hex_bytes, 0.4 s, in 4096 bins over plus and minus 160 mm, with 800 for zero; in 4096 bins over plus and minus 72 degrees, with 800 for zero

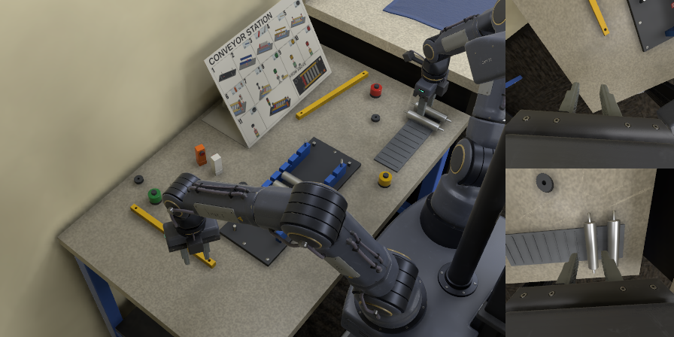R 462 1368 1347, 0 100 0, 64 0 77, 38. L -166 1231 765, 0 100 0, 96 0 27, 34. Base. Camera 1447, -3 77 64, 100 3 0

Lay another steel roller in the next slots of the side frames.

7F982280E800800800A78800800800800800800B14800800800
